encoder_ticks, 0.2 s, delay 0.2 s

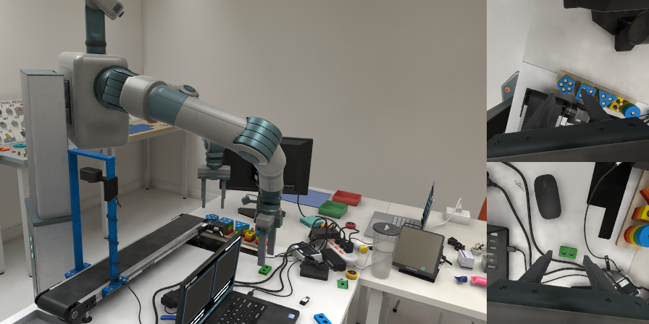R joints 72 61 -113 102 -110 55 106, 493 -421 56, 0 0 -100, 84 54 0, 78. L joints 80 5 -115 99 -105 66 -23, 484 -58 118, 1 0 -100, 85 -53 1, 65. Torso joints 830. Base. Camera -286 -1400 732, 54 80 -26, 84 -55 5
2871,2742,757,3204,799,2669,3255,78,2964,2110,741,3171,853,2804,1782,65,830,0,0,2048

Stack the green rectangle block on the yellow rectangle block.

2856,2732,759,3186,796,2657,3270,78,2964,2110,741,3170,854,2804,1781,65,830,0,0,2048
